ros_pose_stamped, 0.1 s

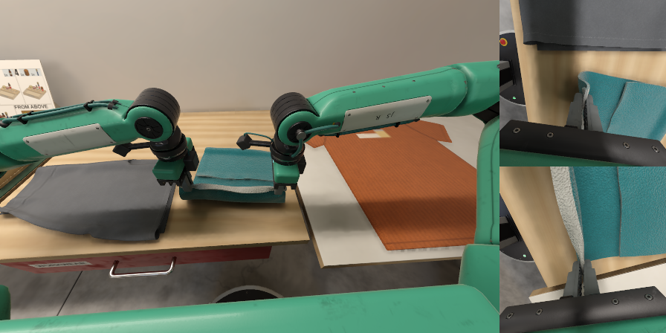R 400 -98 228, 3 -1 -100, 99 -10 3, 5. L 421 143 234, 3 0 -100, 99 -11 3, 5. Base. Camera 135 -5 587, 70 -4 -71, -6 -100 0
right_pose: {position: {x: 0.3999, y: -0.0982, z: 0.2277}, orientation: {x: 0.742, y: 0.671, z: 0.008, w: 0.011}}
right_gripper: {position: 0.0049}
left_pose: {position: {x: 0.4206, y: 0.1427, z: 0.2335}, orientation: {x: 0.747, y: 0.665, z: 0.014, w: 0.011}}
left_gripper: {position: 0.0049}
base: {forward: 0.0000, left: 0.0000, turn_left: 0.000}

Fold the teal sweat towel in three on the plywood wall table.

right_pose: {position: {x: 0.4229, y: -0.1002, z: 0.2484}, orientation: {x: 0.744, y: 0.668, z: 0.007, w: 0.010}}
right_gripper: {position: 0.0054}
left_pose: {position: {x: 0.4446, y: 0.1405, z: 0.2574}, orientation: {x: 0.749, y: 0.662, z: 0.014, w: 0.011}}
left_gripper: {position: 0.0050}
